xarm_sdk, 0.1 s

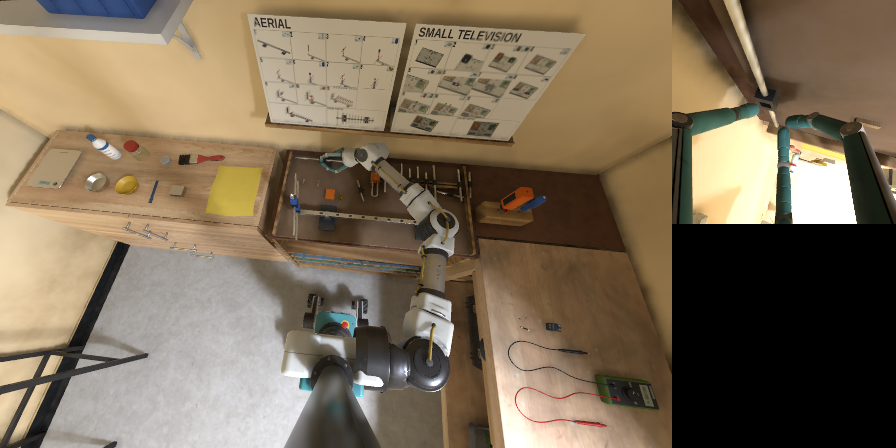R 810 129 49, 22 78 -59, -92 36 13, 25, tips 0 -40 199, 7 4 199, -8 4 199. Base. Camera 164 0 934, 36 4 -93, 10 -99 0
arm.set_servo_cartesian([809.8, 128.9, 48.8, 167.7, 52.6, -121.0])
arm.set_gripper_position(123)
arm.move_thumb(0.0, -40.0, 199.1)
arm.move_index(7.2, 4.5, 199.3)
arm.move_middle(-7.8, 4.0, 199.1)
base.move(0.0, 0.0, 0.0)

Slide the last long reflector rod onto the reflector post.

arm.set_servo_cartesian([821.5, 129.4, 44.6, 168.1, 53.5, -120.0])
arm.move_thumb(0.0, -39.5, 198.7)
arm.move_index(7.6, 4.1, 199.5)
arm.move_middle(-7.8, 4.1, 199.1)
base.move(0.0, 0.1, 0.0)
